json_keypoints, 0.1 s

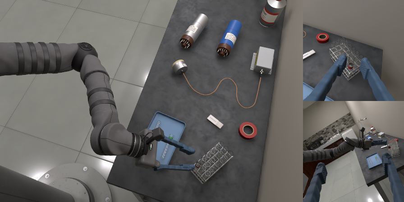R 348 -240 325, 38 92 -7, 86 -38 -34, 124. L 655 67 159, 86 -8 -51, -9 -100 0, 31. Camera 579 -127 939, -4 45 -89, 100 1 -4
{"right": {"points": [303.0, -351.2, 333.6, 286.2, -213.2, 349.7, 410.4, -267.5, 301.0]}, "left": {"points": [552.1, 77.1, 219.8, 652.7, 42.1, 159.0, 657.4, 92.9, 159.0]}}

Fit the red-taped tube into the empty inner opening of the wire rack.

{"right": {"points": [303.0, -351.1, 333.6, 286.2, -213.1, 349.7, 410.3, -267.4, 301.0]}, "left": {"points": [552.0, 77.0, 205.4, 656.3, 45.0, 150.5, 660.2, 90.9, 150.4]}}
